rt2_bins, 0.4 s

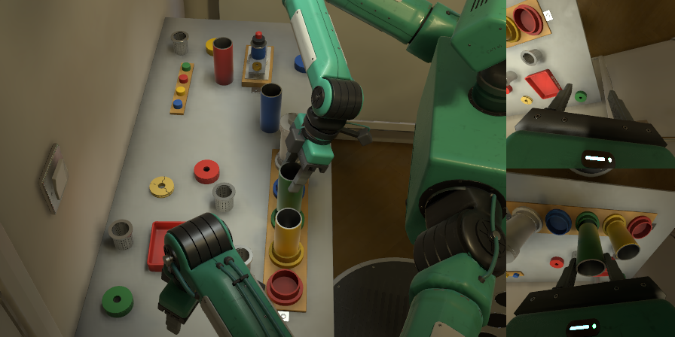R 374 53 167, 31 15 -94, -42 91 0, 51. L 474 400 210, 17 -4 -99, 25 97 0, 71. Camera 267 815 1085, 15 -63 -76, -97 -24 1

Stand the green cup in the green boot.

0 128 128 122 128 128 128 150 128 128 128 128 128 128 92
